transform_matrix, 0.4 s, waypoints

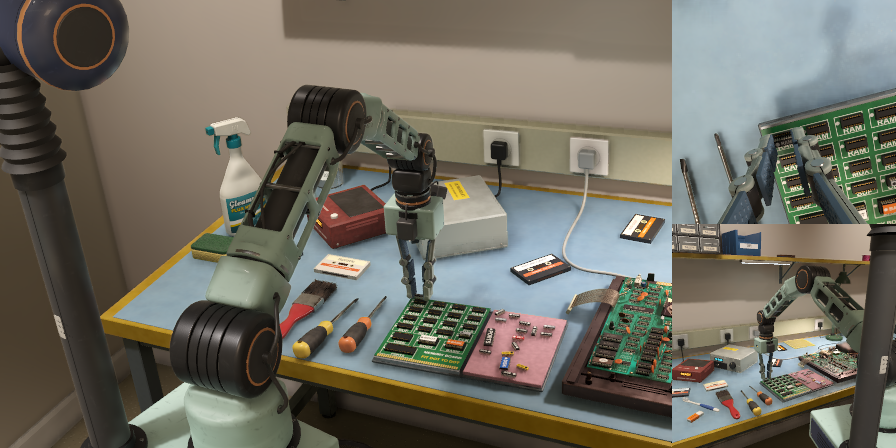R 626 146 872, 0 0 -100, 27 -96 0, 19. Base. Camera -585 -769 1815, 65 60 -46, 63 -77 -10
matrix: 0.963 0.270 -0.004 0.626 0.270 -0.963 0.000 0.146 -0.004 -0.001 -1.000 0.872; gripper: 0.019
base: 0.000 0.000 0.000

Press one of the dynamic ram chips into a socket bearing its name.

matrix: 0.963 0.270 -0.004 0.626 0.270 -0.963 0.000 0.146 -0.004 -0.001 -1.000 0.865; gripper: 0.000
base: -0.001 0.001 0.000
